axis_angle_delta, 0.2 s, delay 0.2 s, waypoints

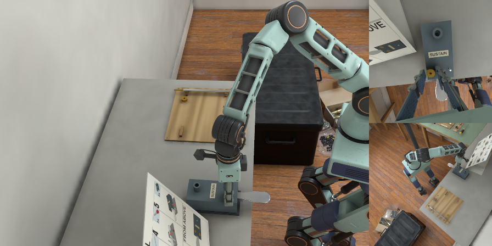R 359 376 908, 1 1 -100, 39 -92 -1, 31. Base. Camera 113 1065 1957, 33 -63 -71, -92 -39 -9

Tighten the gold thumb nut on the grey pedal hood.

position: 0.0 0.0 0.0; rotation: -0.01 -0.01 1.00 51.4
base: 0.0 0.0 0.0
